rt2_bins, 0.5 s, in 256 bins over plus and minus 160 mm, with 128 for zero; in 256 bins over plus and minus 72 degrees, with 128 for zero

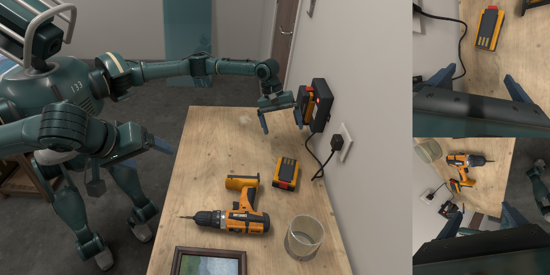R 558 73 291, -9 62 -78, -59 -67 -46, 90. L 569 565 118, 46 0 -89, -78 -46 -41, 110. Camera 962 -82 695, -60 47 -65, 64 77 -3

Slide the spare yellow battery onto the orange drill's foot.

0 128 128 128 128 128 128 47 140 114 127 96 127 143 1
